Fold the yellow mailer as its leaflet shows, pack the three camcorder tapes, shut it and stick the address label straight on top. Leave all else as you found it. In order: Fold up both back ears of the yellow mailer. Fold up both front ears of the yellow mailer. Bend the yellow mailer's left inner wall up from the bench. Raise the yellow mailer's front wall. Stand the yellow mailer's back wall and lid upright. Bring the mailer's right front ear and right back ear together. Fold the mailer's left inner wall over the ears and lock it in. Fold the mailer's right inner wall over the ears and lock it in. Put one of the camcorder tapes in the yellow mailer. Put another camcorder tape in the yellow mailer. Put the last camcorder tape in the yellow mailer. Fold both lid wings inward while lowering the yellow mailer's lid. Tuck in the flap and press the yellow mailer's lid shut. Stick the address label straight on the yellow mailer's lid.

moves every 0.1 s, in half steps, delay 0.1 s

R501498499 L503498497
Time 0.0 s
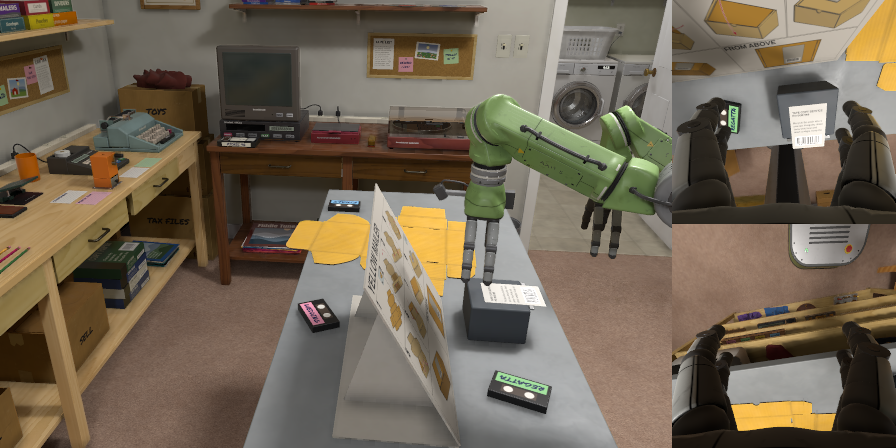C523 R650634541500600500475500403126t518426647i518574647m482574647r482426647e714597506 L567617482500600500525500597127t518574647i518426647m482426647r482574647e632571444

hold
Re496510502 Le497496500
hold
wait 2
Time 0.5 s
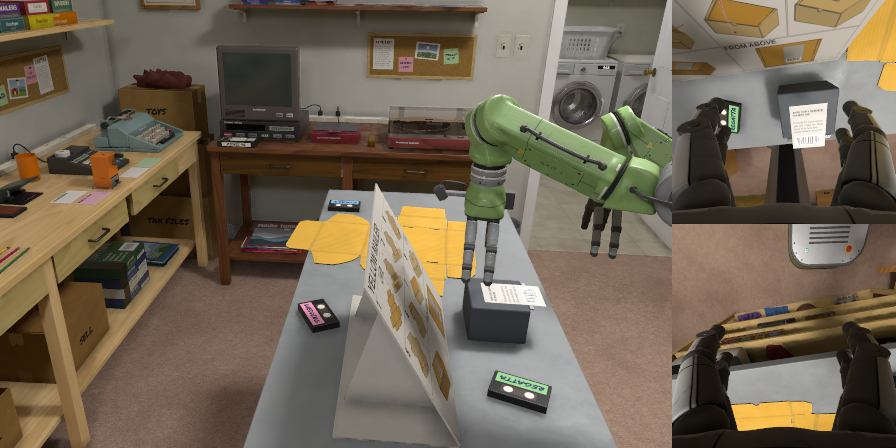C523 R650634541500600500475500403126t518426647i518574647m482574647r482426647e714598506 L567617482500600500525500597127t518574647i518426647m482426647r482574647e632570444

hold
hold
B500497501
B501493502
R503500500 B502487503
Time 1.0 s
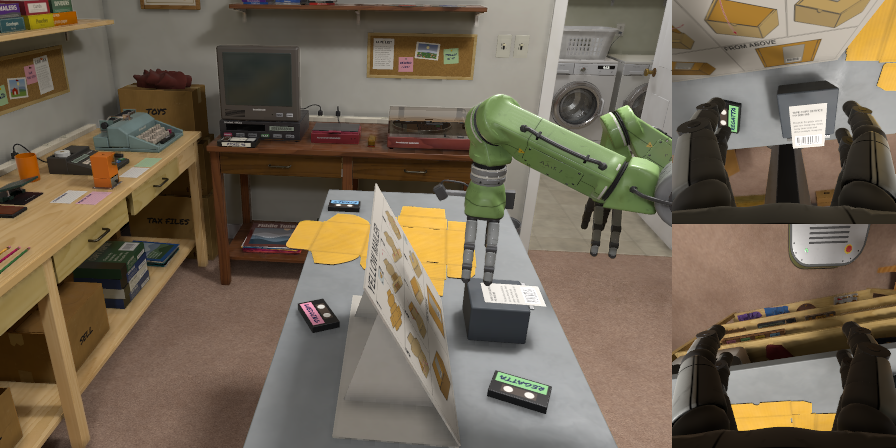C523 R650633541500600500475500403126t518426647i518574647m482574647r482426647e714598507 L567617482500600500525500597127t518574647i518426647m482426647r482574647e633570445

B503482505
B503476506
B504471508
B504466509
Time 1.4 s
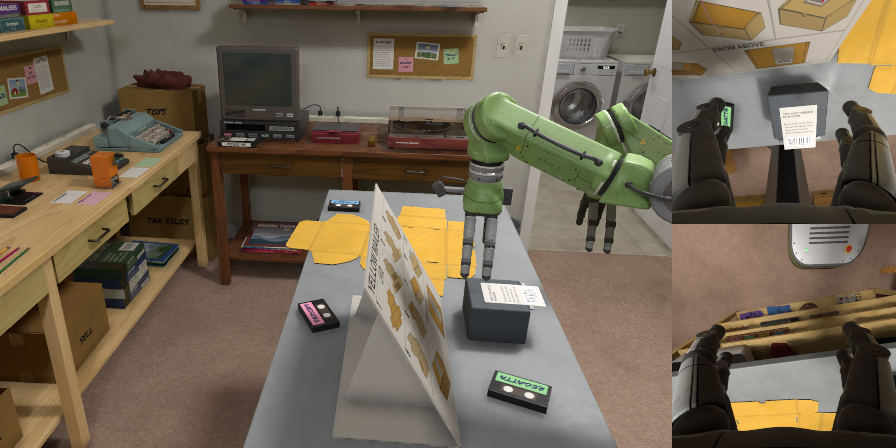C523 R649634550500600500477500403126t518426647i518574647m482574647r482426647e714598517 L567617489500600500523500597127t518574647i518426647m482426647r482574647e634570453

B505462510
B506458511
B507454512
L501500501 B507450513
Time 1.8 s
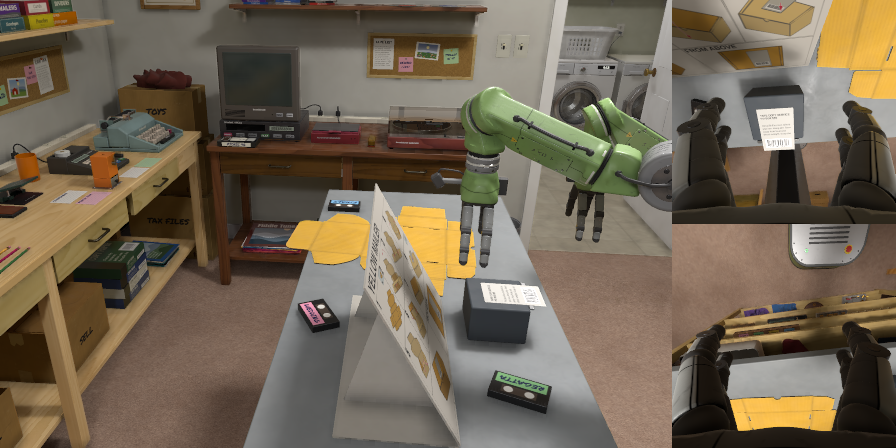C523 R648633567500600500481500402126t518426647i518574647m482574647r482426647e713598534 L568617504500600500519500598127t518574647i518426647m482426647r482574647e636570468

B507447514
B508444515
B509441516
B509439517
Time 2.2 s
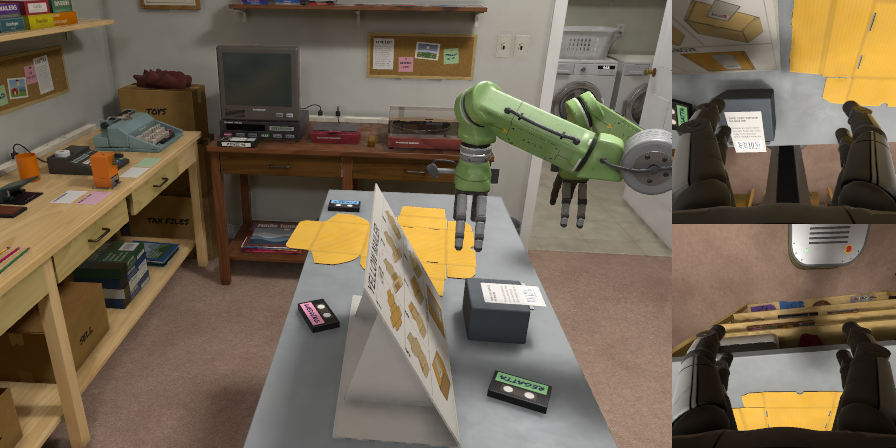C523 R646634586500600500485500401126t518426647i518574647m482574647r482426647e712598558 L569617519500600500515500599127t518574647i518426647m482426647r482574647e637570488

B509437517
B509435517
B509434517
B509435518
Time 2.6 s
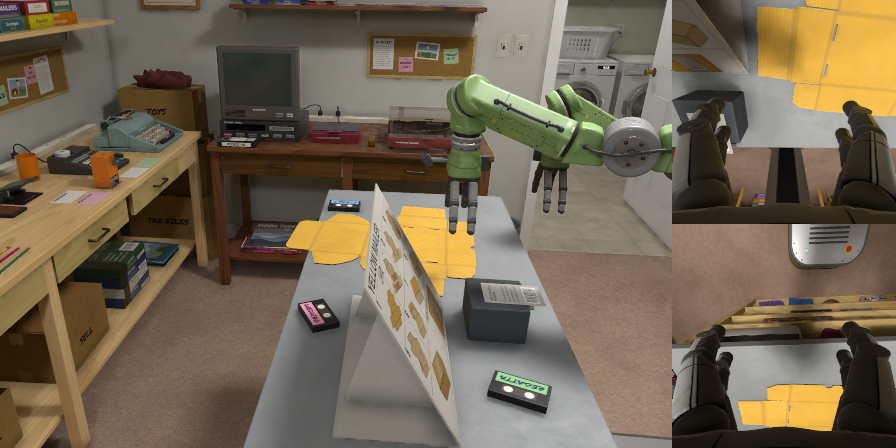C523 R642634610500600500490500401126t518426647i518574647m482574647r482426647e710598585 L568617539500600500510500599127t518574647i518426647m482426647r482574647e639570511

B509435518
B510435517
B510435517
B509437517
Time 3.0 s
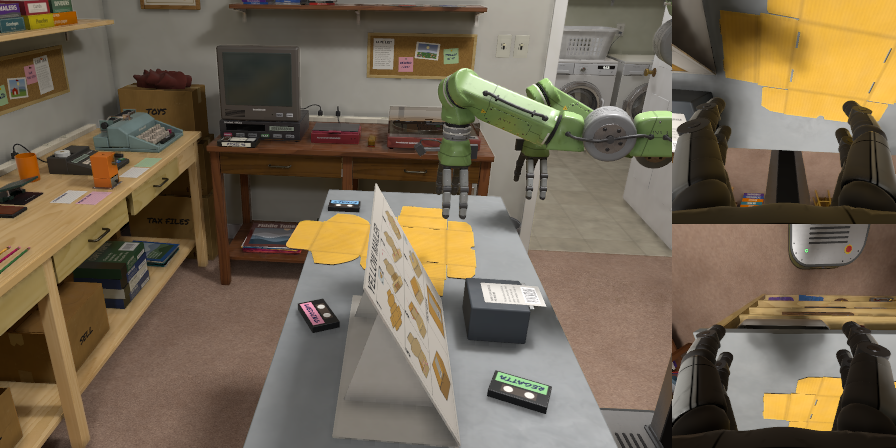C523 R636634633500600500495500400126t518426647i518574647m482574647r482426647e705598612 L567617559500600500505500600127t518574647i518426647m482426647r482574647e638570535

B508439516
B508441516
B508444515
B508447514
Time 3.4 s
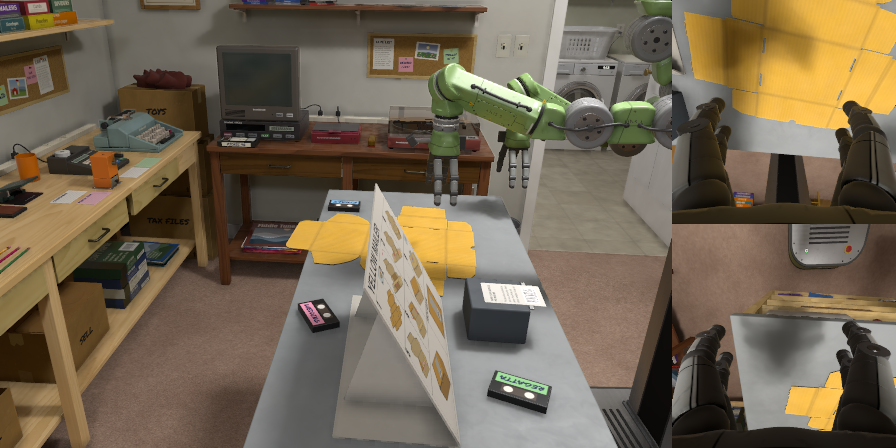C523 R630634655500600500500500400126t518426647i518574647m482574647r482426647e700598637 L564617578500600500500500600127t518574647i518426647m482426647r482574647e637570556

B507450513
B507453513
B506457512
B505462510
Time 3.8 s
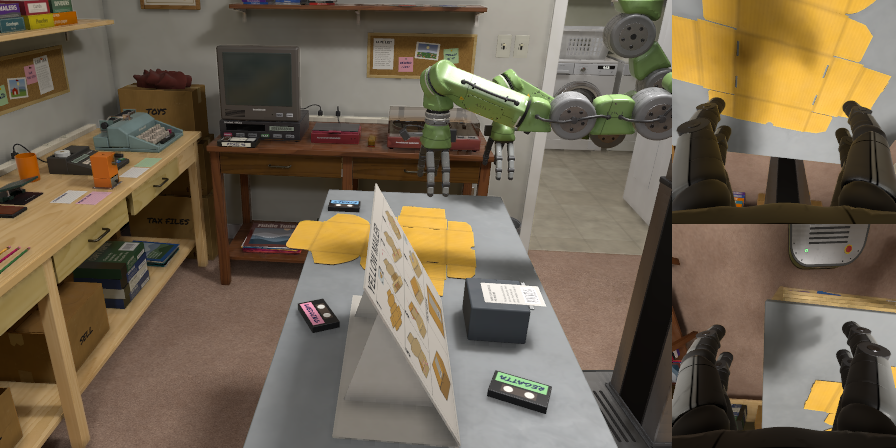C523 R624634674500600500504500400126t518426647i518574647m482574647r482426647e695598656 L561617593500600500496500600127t518574647i518426647m482426647r482574647e635570573

B504467508
B504472507
B503477507
B502482505
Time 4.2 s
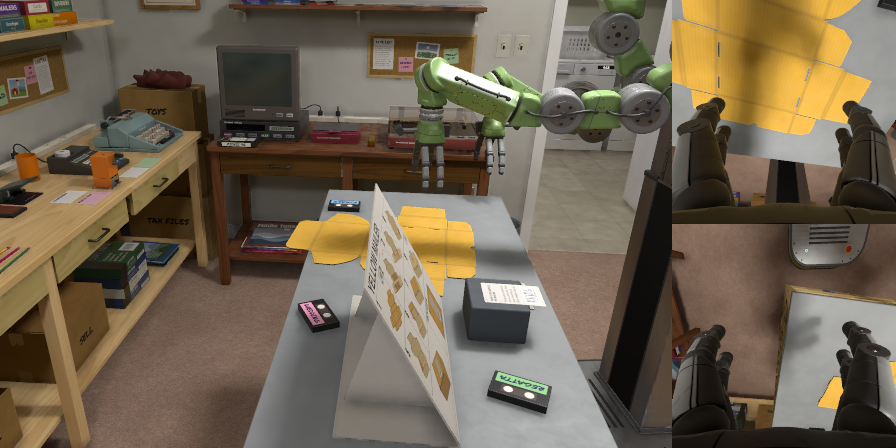C523 R621634682500600500506500400126t518426647i518574647m482574647r482426647e692598668 L560617601500600500494500600127t518574647i518426647m482426647r482574647e634570584

B502486504
B501492502
hold
hold
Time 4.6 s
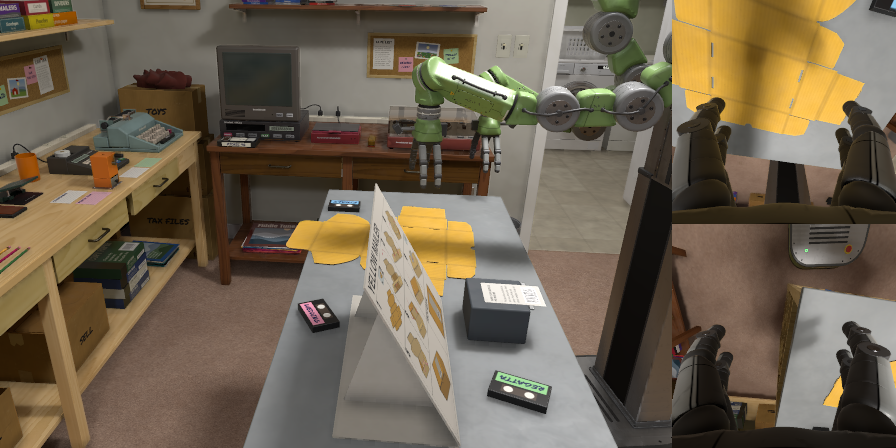C523 R620634685500600500507500400126t518426647i518574647m482574647r482426647e691598672 L559617604500600500493500600127t518574647i518426647m482426647r482574647e634570587

hold
hold
hold
hold
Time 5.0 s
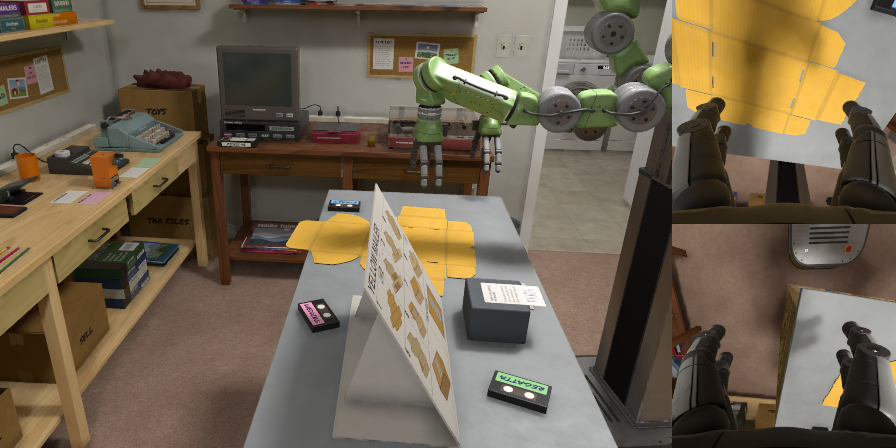C523 R620634685500600500507500400126t518426647i518574647m482574647r482426647e691598672 L560617603500600500493500600127t518574647i518426647m482426647r482574647e633570587

hold
L503498494501500501500
L503496484503498505500
L501496472506498508500
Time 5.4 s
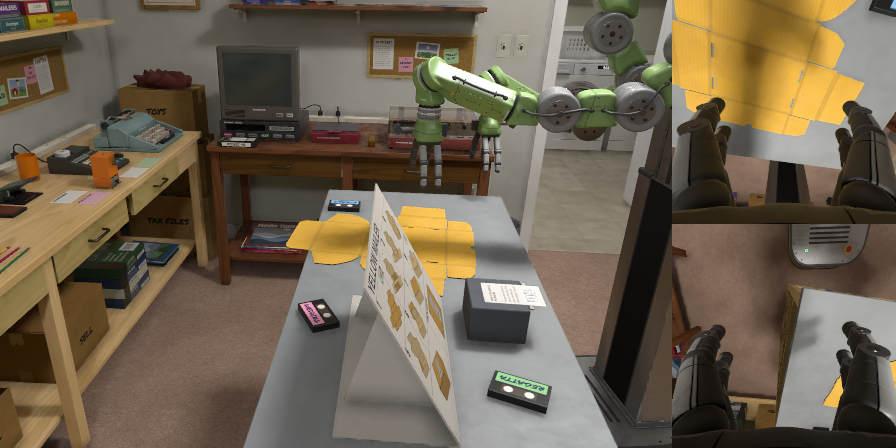C523 R620634685500600500507500400126t518426647i518574647m482574647r482426647e691598672 L559617601498600501493499600127t518574647i518426647m482426647r482574647e634572586

L502494462506496511500
L501490450508496515500
L505484443511496518500e532526464
Re497502500 L512478436513494522500e543524458
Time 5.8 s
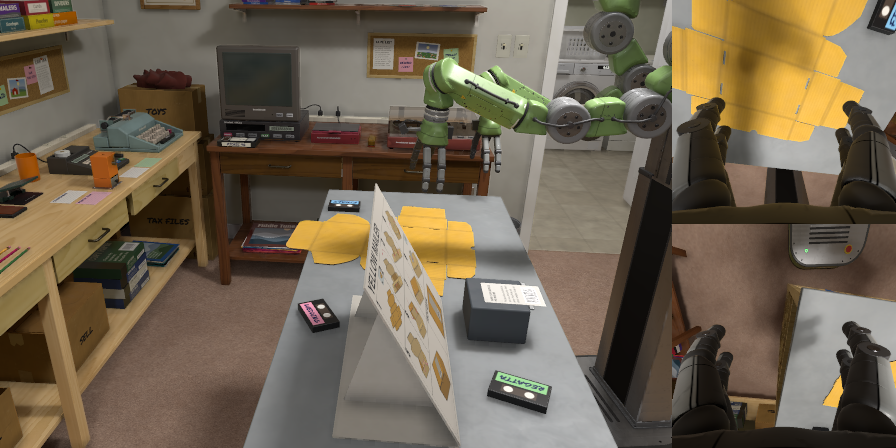C523 R620634685500600500507500400126t518426647i518574647m482574647r482426647e691598672 L559614591486599508490490599127t518574647i518426647m482426647r482574647e640577580

L520470429513492525500
L528464426511492526500
L534454426509494529500
L540444428506494529500
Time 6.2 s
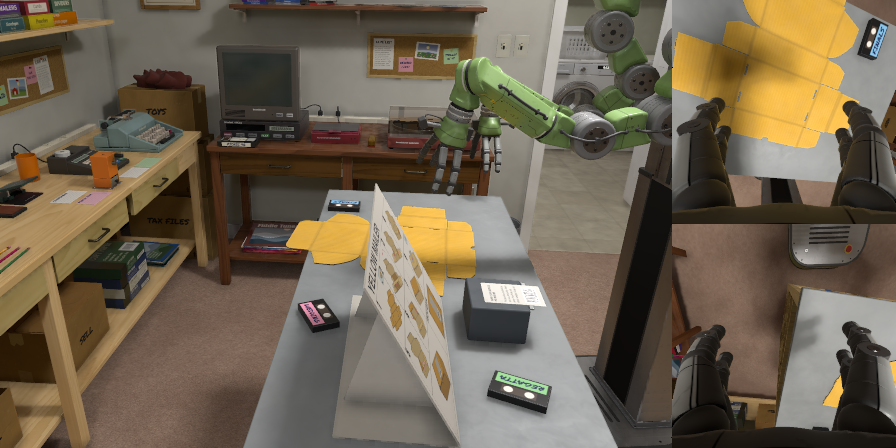C523 R620634685500600500507500400126t518426647i518574647m482574647r482426647e691598672 L563607577468593514488481597127t518574647i518426647m482426647r482574647e652585571

L544436432506494529500
L549432439504494528500
L551430446502494528500
L550430456501494525500
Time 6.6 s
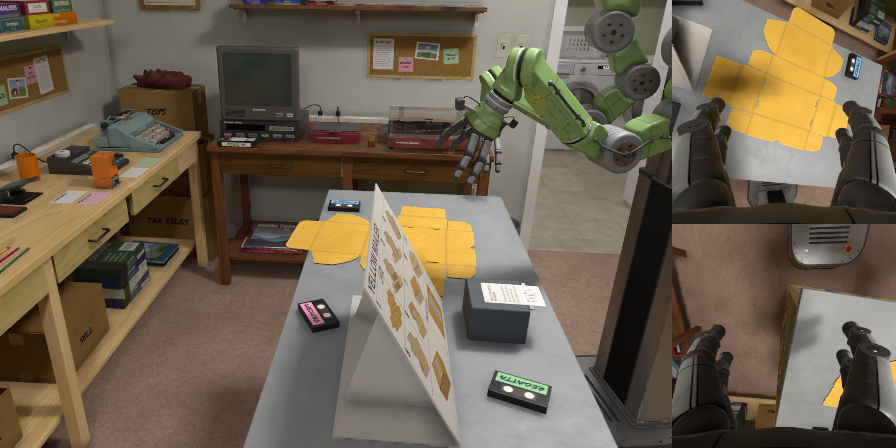C523 R620634685500600500507500400126t518426647i518574647m482574647r482426647e691598672 L573593564447583515489475596127t518574647i518426647m482426647r482574647e664590566

L547432462500496524500
L542438471498496520500
L536448478498496514500
L526462486499498510500
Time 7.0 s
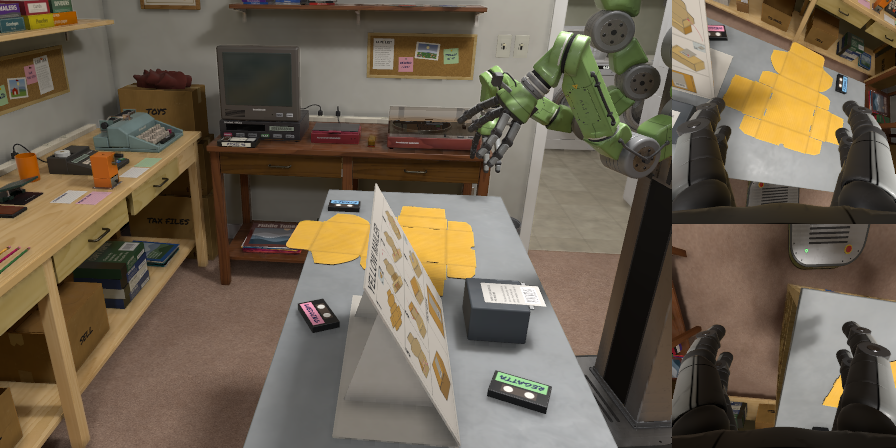C523 R620634685500600500507500400126t518426647i518574647m482574647r482426647e691598672 L581579557434574513490474596127t518574647i518426647m482426647r482574647e671591564

L516474491499498507500
hold
L503496500
hold
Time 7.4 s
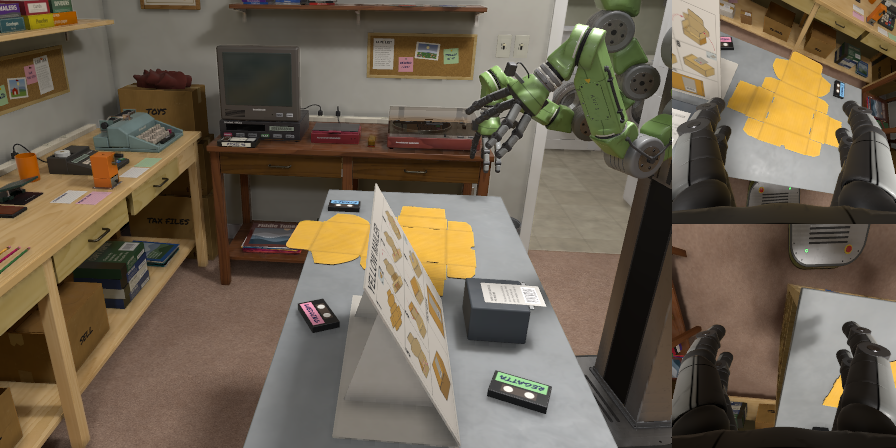C523 R620634685500600500507500400126t518426647i518574647m482574647r482426647e691598672 L583576556432572512489474596127t518574647i518426647m482426647r482574647e672591563

hold
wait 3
L506498500
hold
hold
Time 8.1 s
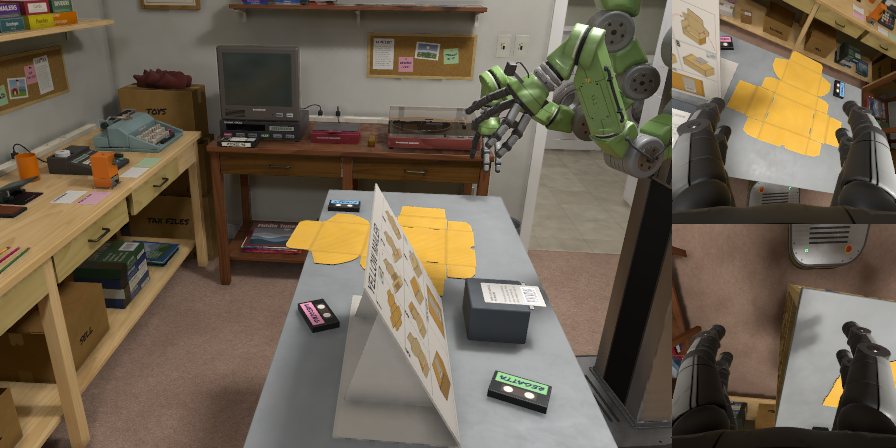C523 R620634685500600500507500400126t518426647i518574647m482574647r482426647e691598672 L584576556432572512489474596127t518574647i518426647m482426647r482574647e672591563

hold
hold
R502500504503500500500
R502502510506498500500
R502504515510498498500
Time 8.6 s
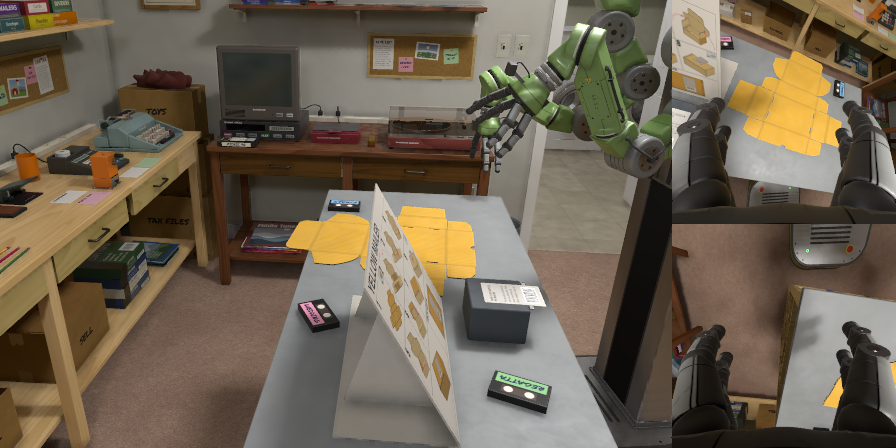C523 R620634686500600502507502400126t518426647i518574647m482574647r482426647e691598672 L584576556432572512489474596127t518574647i518426647m482426647r482574647e672591563

R504504522514498499500
R503504530518496500500
R502504534523494499500e504500498
R499504540527494500500e506496500
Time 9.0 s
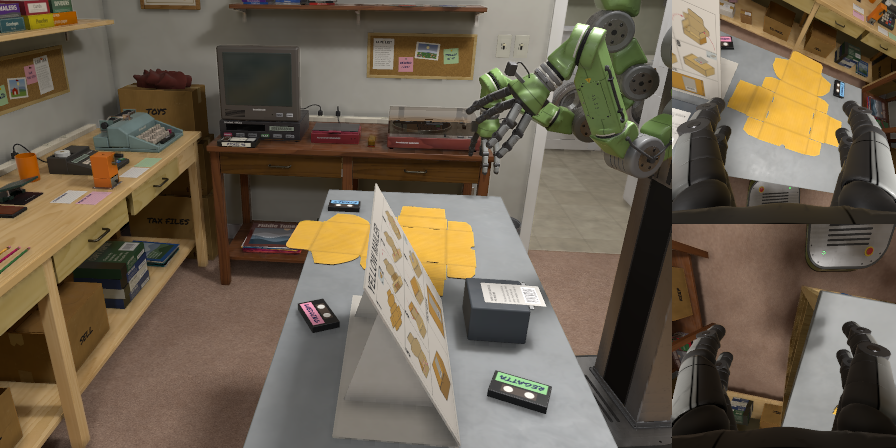C523 R620635693501598517511517402126t518426647i518574647m482574647r482426647e691599672 L584576556432572512489474596127t518574647i518426647m482426647r482574647e672590563

R497500543531494501500e507496498 Le501500501
R494496548534492501500e506502500
R489490552537488504500e506500500 Le499502499
R483486552540486503500e507502498
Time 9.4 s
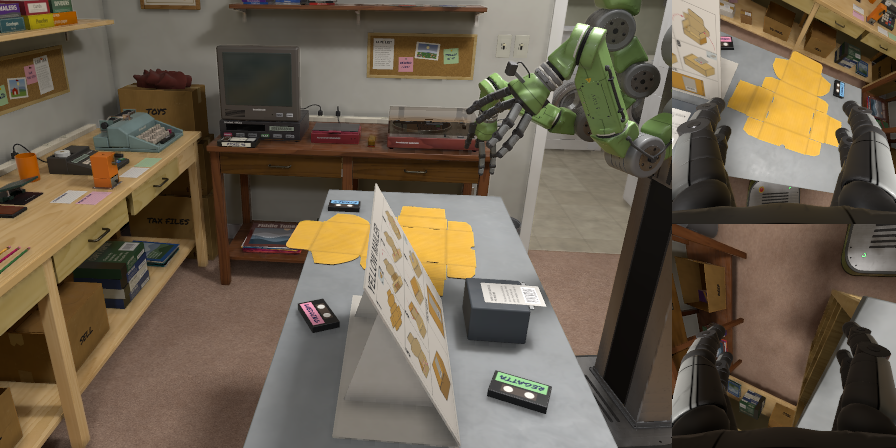C523 R618634703499592538516538409126t518426647i518574647m482574647r482426647e693599671 L584576556432572512490474596127t518574647i518426647m482426647r482574647e672590563

R476480551543484506500e506500500 Le499502499
R469472550546482509500e508502500
R460464545547478510500e508504500
R452456535550474513500e510502501 Le500502500
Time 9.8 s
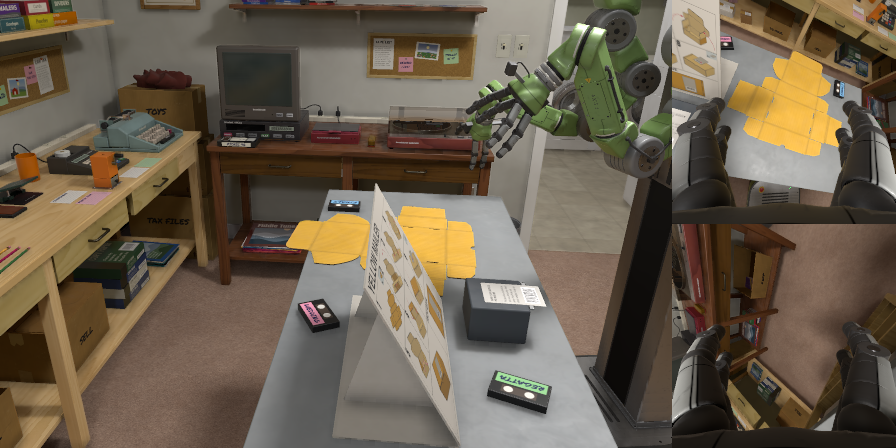C523 R611628714488575565525566429126t518426647i518574647m482574647r482426647e694599671 L584576556432572512490474596127t518574647i518426647m482426647r482574647e672591563

R443450524550470516500
R435444509549466517500
R427438491548460519500
R420436469548454521500
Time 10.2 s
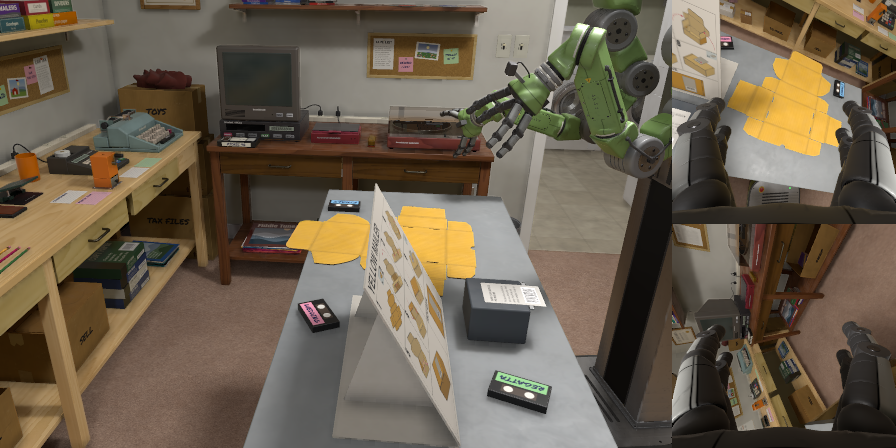C523 R596616717463545581529589464126t518426647i518574647m482574647r482426647e695601671 L584576556432572512489474596127t518574647i518426647m482426647r482574647e672591563

R416438447545450522500
R415440424544444520500
R419444401541438520500
R427446384538436521500
